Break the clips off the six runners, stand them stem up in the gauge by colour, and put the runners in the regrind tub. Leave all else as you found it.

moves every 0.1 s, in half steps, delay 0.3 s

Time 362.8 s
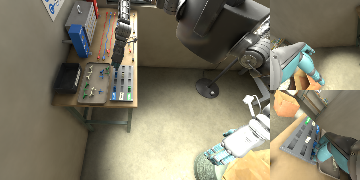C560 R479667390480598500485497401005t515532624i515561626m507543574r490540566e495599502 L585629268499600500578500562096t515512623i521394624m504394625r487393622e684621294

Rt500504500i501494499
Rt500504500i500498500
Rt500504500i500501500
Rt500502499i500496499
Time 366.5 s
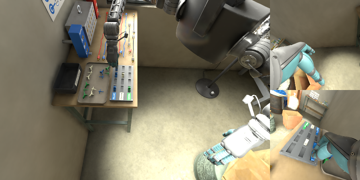C560 R478667390512599496487497401000t515540624i517553626m507544563r490542556e494598501 L585629268499600500578500562096t515512623i521394624m504394625r487393622e684621294

R500486502500500502500
R500478500500500508500
R500476500500500512500
R498482500498500512500
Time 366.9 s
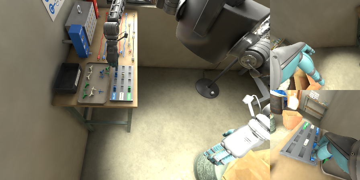C560 R478666390512599496487497401000t515540624i517553626m507544563r490542556e494598501 L585629268499600500578500562096t515512623i521394624m504394625r487393622e684621294

R500488500498500508500
R500494502500500506500
hold
hold
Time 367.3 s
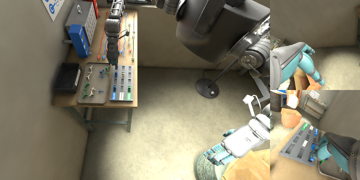C560 R478662390505600495487495401000t515540624i517553626m507544563r490542556e496598503 L585629268499600500578500562096t515512623i521394624m504394625r487393622e684621294

hold
hold
R498508500498504498500
R498516500496506496500t502508497r500501500
R500522500496506496500
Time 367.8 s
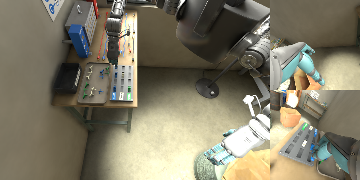C560 R478662390503600495487496401000t515540624i517553626m507544563r490542556e496598503 L585629268499600500578500562096t515512623i521394624m504394625r487393622e684621294

R504522500
R504518500
R504512500
R504506500
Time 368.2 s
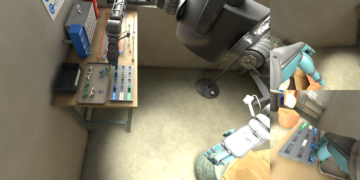C560 R478665390505600493484494402000t515540624i517552626m507544563r490543556e496598503 L585629268499600500578500562096t515512623i521394624m504394625r487393622e684621294

R506506500500500498500
R502508500500500488500
R496510500500500480500
R494510500502500484500
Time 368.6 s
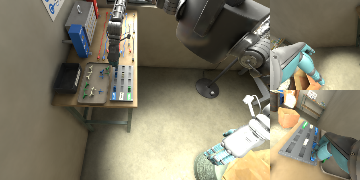C560 R479667390504600493484494402000t515540624i517552626m507544563r490543556e496599503 L585629268499600500578500562096t515512623i521394624m504394625r487393622e684621294

R498508500
R502506500500500498500
hold
hold
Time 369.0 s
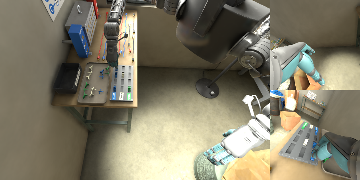C560 R478667390514599493483496402000t516540624i517552626m507544563r490543556e495599502 L584629268499600500578500562096t515512623i521394624m504394625r487393622e684621294

R504494500
R504482500500500502500
R502472500500500508500
R500472500500500514500
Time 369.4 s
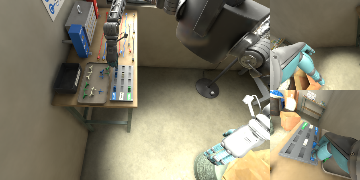C560 R478667390514599493483495402000t516540624i517552626m507544563r490543556e495599502 L585629268499600500578500562096t515512623i521394624m504394625r487393622e684621294

R498480500500498512500
R500488500500498508500
hold
R500498500500500502500
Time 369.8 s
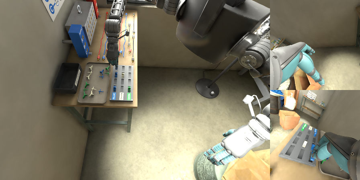C560 R478662390508599493483494402000t516540624i517552626m507544563r490543556e496598503 L585629268499600500578500562096t515512623i521394624m504394625r487393622e684621294

hold
R500498500500500502500
hold
hold
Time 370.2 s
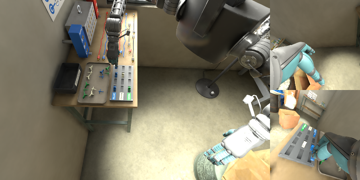C560 R478661390506600493484494401000t516540624i517552626m507544563r490543556e496598504 L585629268499600500578500562096t515512623i521394624m504394625r487393622e684621294

hold
R500510500500496502500
R500520500500492504500
R502526500
R504524500
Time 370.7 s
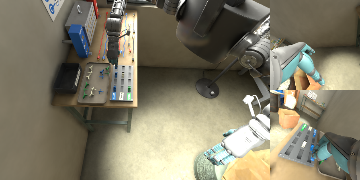C560 R478661390505600493484494401000t516540624i517552626m507544563r490543556e496598504 L585629268499600500578500562096t515512623i521394624m504394625r487393622e684621294

R504518502
R504510500
R506506500
R506506500
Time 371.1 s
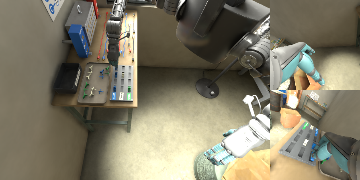C560 R479666390503600493488494401000t516540624i517552626m507544563r490543556e496599503 L585629268499600500578500562096t515512623i521394624m504394625r487393622e684621294

R500508502500500490500
R496508502500500480500
R494508500500500484500
R498508500
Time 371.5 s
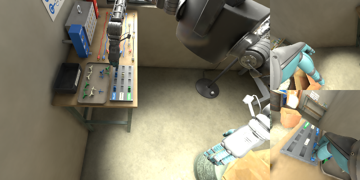C560 R479667390504600493488493401000t515540624i517552626m507544563r490543556e496599503 L585629268499600500578500562096t515512623i521394624m504394625r487393622e684621294

hold
hold
R502496502
R500484502
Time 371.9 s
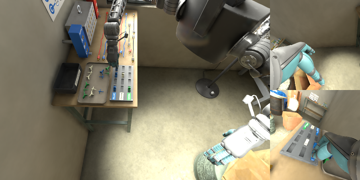C560 R479667390512599493487494401000t516540624i517552626m507544563r490543556e495599502 L585629268499600500578500562096t515512623i521394624m504394625r487393622e684621294

R498474500500498506500
R496474500500498512500
R496482500500500512500
R498488500500500508500
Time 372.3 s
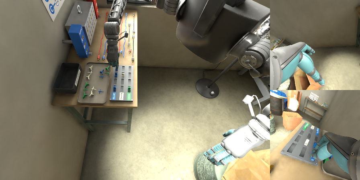C560 R479665390512599493487495401000t516540624i517552626m507544563r490543556e496599503 L585629268499600500578500562096t515512623i521394624m504394625r487393622e684621294

hold
R500496500500500502500
R500498500500500502500
hold
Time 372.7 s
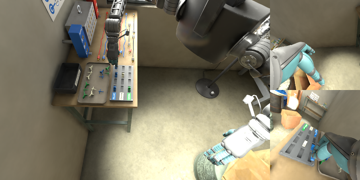C560 R478662391505600493488494401000t516540624i517552626m507544563r490543556e496598504 L585629268499600500578500562096t515512623i521394624m504394625r487393622e684621294

hold
R496514498500498498500
R494526498500496496500
R496530498500496496500
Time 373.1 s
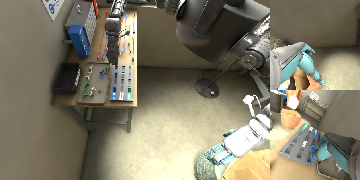C560 R478661391504600493488494401000t516540624i517552626m507544563r490543556e496598504 L585629268499600500578500562096t515512623i521394624m504394625r487393622e684621294

R502524500e494498494
R504518500500498498500
R504514502
R506516502
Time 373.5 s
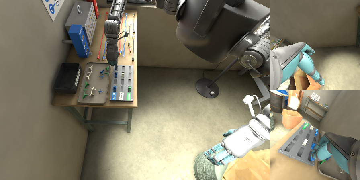C560 R477665390506600493490494401000t516540624i517552626m507544563r490543556e495599503 L585629268499600500578500562096t515512623i521394624m504394625r487393622e684621294

R508516500500500498500
R504520500500500488500
R496520502500500480500t500507498i501489496
R492510502500502484500
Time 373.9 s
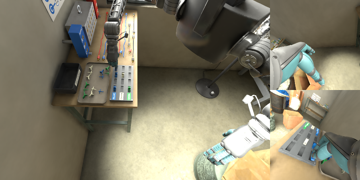C560 R478666390507600493491494401000t516540624i517553626m507544563r490543556e495598502 L584629268499600500578500562096t515512623i521394624m504394625r487393622e684621294

hold
hold
R494496502500500502500
R494484502
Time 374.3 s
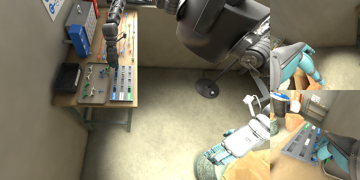C560 R479668390517598493490494401000t516539624i517552625m507544563r490543556e494599501 L585629268499600500578500562096t515512623i521394624m504394625r487393622e684621294

R492476504500502508500t500510497i502491497
R492474504500502514500
R496482502500500514500
R498490500500500508500
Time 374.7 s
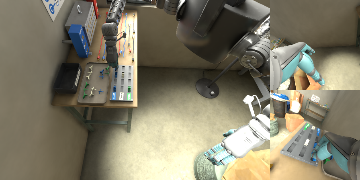C560 R478667390516598493490494401000t516539624i517552625m507544563r490543556e494599501 L585629268499600500578500562096t515512623i521394624m504394625r487393622e684621294

R498494500500500504500
hold
hold
hold
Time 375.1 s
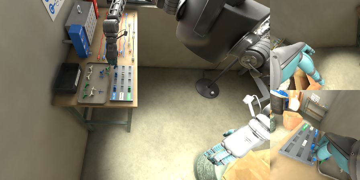C560 R477663390508599493490494401000t516540624i517553626m507544563r490543556e496598503 L585629268499600500578500562096t515512623i521394624m504394625r487393622e684621294

hold
R500502500500502494500
R498502500500502488500
R498504500498502482500t501508497i501489496
R500504498498502480500
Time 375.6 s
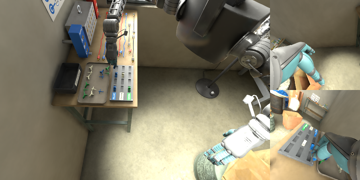C560 R477663391507599493490494401000t516540624i517553626m507544563r490543556e496598503 L585629268499600500578500562096t515512623i521394624m504394625r487393622e684621294

R500504498498502478500
R500504498498502476500
R498506500498504476500
R498506500498504476500
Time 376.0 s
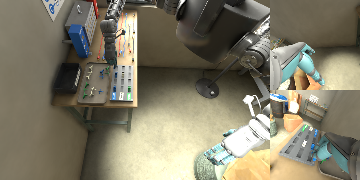C560 R477663390520598492488494401000t516540624i517552626m507544563r490543556e494598501 L585629268499600500578500562096t515512623i521394624m504394625r487393622e684621294

R500506500498504478500
R500506498498502480500
R502512500500502484500
R502518500500502490500
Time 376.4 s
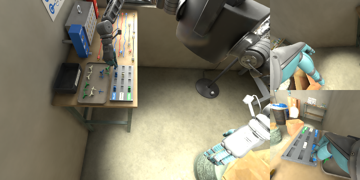C560 R477664390534593490485495401000t516540624i517552626m507544563r490543556e494599500 L585629268499600500578500562096t515512623i521394624m504394625r487393622e684621294

R504516500
R504512500
R506506500
R506504500500500498500
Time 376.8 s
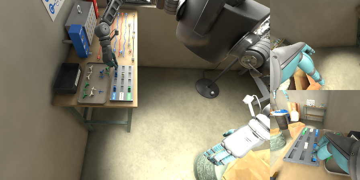C560 R478666390544589489483496402000t516540624i517552626m507544563r490543556e492600498 L585629268499600500578500562096t515512623i521394624m504394625r487393622e684621294

R500508500500500490500
R496510500500500482500e488498484
R496508500500500484500e490502484
Re496502494
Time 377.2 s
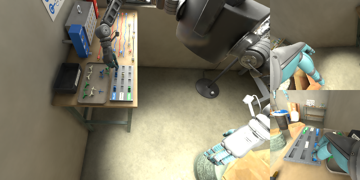C560 R479668390546588489482496402000t516540624i517552626m507544563r490543556e492601498 L585629268499600500578500562096t515512623i521394624m504394625r487393622e684621294

R502506502500500498500t501510497i501492497
hold
hold
R500494500
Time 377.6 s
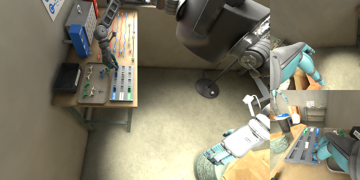C560 R479668390553584489482498402000t516539624i517552626m507544563r490543556e491601496 L585629268499600500578500562096t515512623i521394624m504394625r487393622e684621294

R500482502500500502500
R498472502500500508500
R498472502500500514500
R498480500500498512500
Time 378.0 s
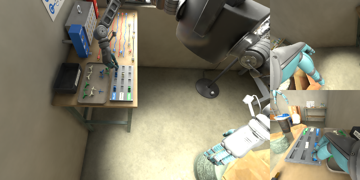C560 R479667390553584489482498402000t516540624i516553626m507544563r490543556e491601496 L585629268499600500578500562096t515512623i521394624m504394625r487393622e684621294

R500488500500498508500
R500492500
R500496500500500502500
R498498500
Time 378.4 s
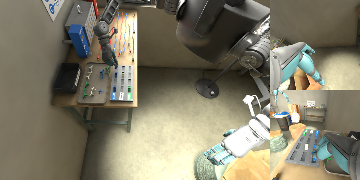C560 R478663390547588489483496401000t516540624i516553626m507544563r490543556e492599499 L585629268499600500578500562096t515512623i521394624m504394625r487393622e684621294

hold
hold
hold
R502504500500496498500
R502508500500490496500
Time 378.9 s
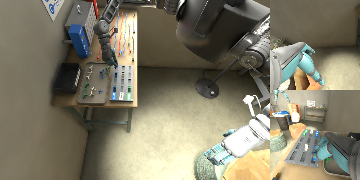C560 R478662390545588489484496401000t516540624i516553626m507544563r490543556e493599499 L585629268499600500578500562096t515512623i521394624m504394625r487393622e684621294

R502514500498486494500
R504516502498486492500
R504520502500490494500
R504522500500494498500
R506516500
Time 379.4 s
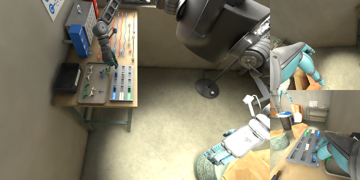C560 R478664390549587492490496401000t516540624i516553626m507544563r490543556e491600496 L585629268499600500578500562096t515512623i521394624m504394625r487393622e684621294

R504512500
R502508502
R502506502500500498500
R500508502500500492500
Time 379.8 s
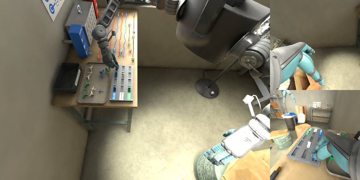C560 R480667391551586493494496400000t516540624i516553626m507544563r490543556e490601495 L585629268499600500578500562096t515512623i521394624m504394625r487393622e684621294

R496510502500500486500
R494508502500500488500
hold
R500504502
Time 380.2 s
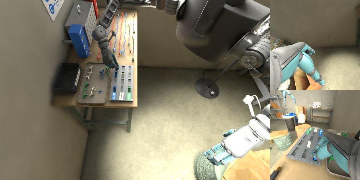C560 R480668391552585493494496400000t516541624i516553626m507544563r490543556e490602494 L585629268499600500578500562096t515512623i521394624m504394625r487393622e684621294

hold
R500500500
hold
hold
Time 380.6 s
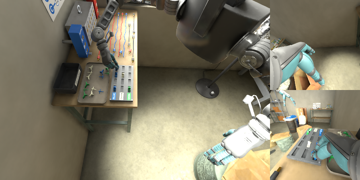C560 R479668391557582493494496400000t517541624i516553626m507544563r490543556e489602493 L585629268499600500578500562096t515512623i521394624m504394625r487393622e684621294

hold
R500500500
hold
Rt500507498i502489496
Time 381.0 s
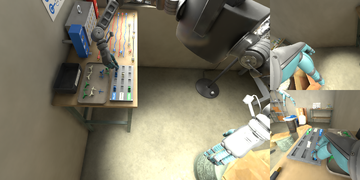C560 R479668391557582493494496400000t517541624i516553626m507544563r490543556e489602493 L585629268499600500578500562096t515512623i521394624m504394625r487393622e684621294

hold
hold
Rt500504499i501495499
Rt500500499i500501500
Rt500498500i499502500
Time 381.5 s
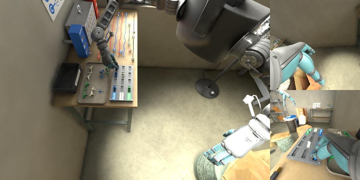C560 R479668390557582493494496400000t517540624i517553626m507544563r490543556e489602493 L585629268499600500578500562096t515512623i521394624m504394625r487393622e684621294

Rt500496500i499507501
Rt499492500i498510499m500499503r500499503
Rt499491500i499512499m500500506r500499505
Rt498491500i499507498m500499504r500499505
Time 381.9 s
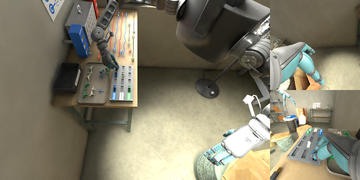C560 R479668390557582493494496400000t517538624i516554626m507544563r490543556e489602493 L585629268499600500578500562096t515512623i521394624m504394625r487393622e684621294

Rt498493500i500502499m500500507r500499505
R500490500t497495500i500498500r500499505
R500472502t497496501m499500505r500498504
R502460502500500506500t499502501
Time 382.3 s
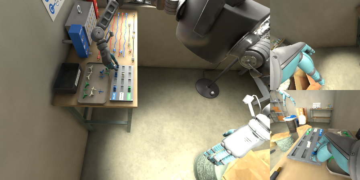C560 R479668390557582493494496400009t516530624i515564625m507543569r490542561e489602493 L585629268499600500578500562096t515512623i521394624m504394625r487393622e684621294

R504462500502502518500t501505500
R504472500504504528500t501505500r500500501
R506486500506504534500
R506494500504504538500
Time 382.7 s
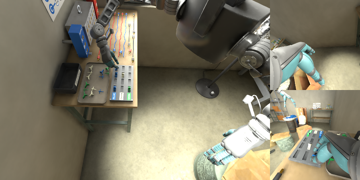C560 R479662391552585493494496400009t514529624i515562625m506543574r490540565e491600496 L585629268499600500578500562096t515512623i521394624m504394625r487393622e684621294

R508498498504504540500
R508500500506504540500
R508500500506504540500
R506498500504504540500
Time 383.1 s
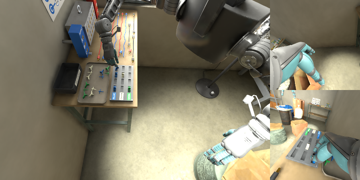C560 R479660391528596495491498400006t515532624i515562625m506543574r490540566e494598501 L585629268499600500578500562096t515512623i521394624m504394625r487393622e684621294

R506498498504504540500
R506500500506502536500
R506502500506502534500
R504502500504502526500
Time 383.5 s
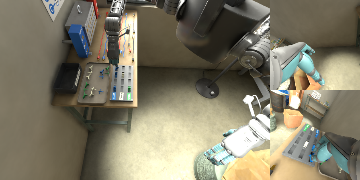C560 R480660391500600498489498401006t515532624i515562625m506543574r490540566e496598503 L585629268499600500578500562096t515512623i521394624m504394625r487393622e684621294

R504500500502502518500
R502500500500502510500
R500500500500500506500
hold
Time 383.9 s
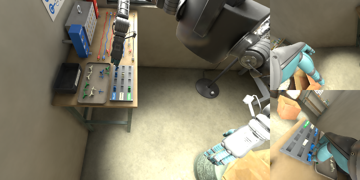C560 R480660391483599501488499401006t515532624i515562625m506543574r490540566e496598503 L585629268499600500578500562096t515512623i521394624m504394625r487393622e684621294

hold
hold
R502518498500504500500
R502534498500508500500
R502538498
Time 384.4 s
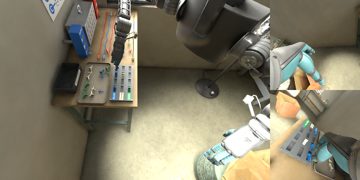C560 R480660391479598501488498401006t515532624i515562625m506543574r490540566e496598503 L585629268499600500578500562096t515512623i521394624m504394625r487393622e684621294

R502530498
R502518500
R500508500
hold
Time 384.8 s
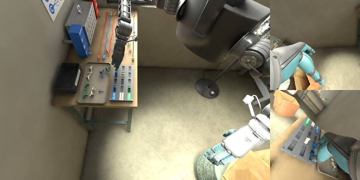C560 R480665391479598502484498401006t515532624i515562625m506543574r490540566e495599502 L585629268499600500578500562096t515512623i521394624m504394625r487393622e684621294

R500502500500502500500
hold
Rt500501500
Rt500505500i500496500
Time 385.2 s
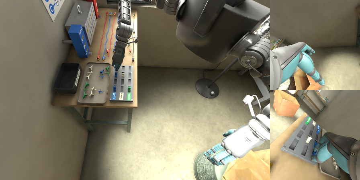C560 R480667390479598502484498401006t515532624i515562625m506543574r490540566e495599502 L585629268499600500578500562096t515512623i521394624m504394625r487393622e684621294

hold
Rt500505500i500495500
Rt501505500i501495500
Rt501505500i501495500
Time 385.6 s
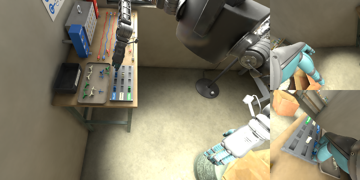C560 R480667391479598502484498401002t514534625i516559625m506543574r490540566e495599501 L585629268499600500578500562096t515512623i521394624m504394625r487393622e684621294

Rt501506500i501495500
Rt501503500
R500502500t501506498i500495498m500500499r500500499
Rt501510496i501491496m501500497r500500497
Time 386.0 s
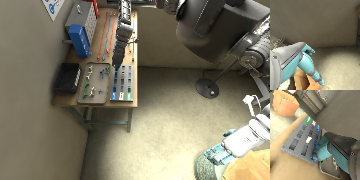C560 R480667391479598502484498401000t514538625i517554626m506543574r490540566e495599502 L585629268499600500578500562096t515512623i521394624m504394625r487393622e684621294

Rt502510496
Rt501508498i501493498m500500497r500500497
R500498500t501505499i500496499m500500497r500500497
R500482500i501495499m500500497r500500497
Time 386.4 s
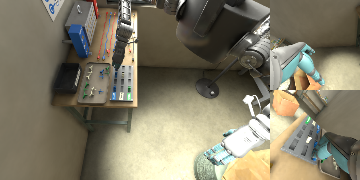C560 R480668390479598502484498401000t514540624i516553625m507543572r490540564e495599502 L585629268499600500578500562096t515512623i521394624m504394625r487393622e684621294

R498464502r500501498
R496452502500498496500
R496454500500498488500
R492470500500498476500
